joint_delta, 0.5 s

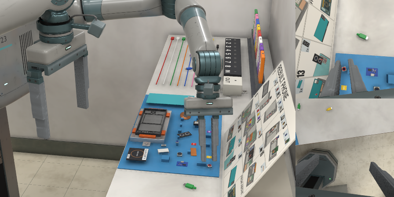R joints 120 54 -93 106 -66 106 -125, 524 -323 314, 0 0 -100, 0 -100 0, 128. L joints 99 26 -112 87 101 -51 -5, 714 63 41, 18 -33 -93, -88 -48 0, 19. Torso joints 621. Base. Camera 1047 -1011 768, -39 81 -44, 90 43 -1

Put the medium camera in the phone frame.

R500501500502500500501500 L509439476435519416548500 B500500500
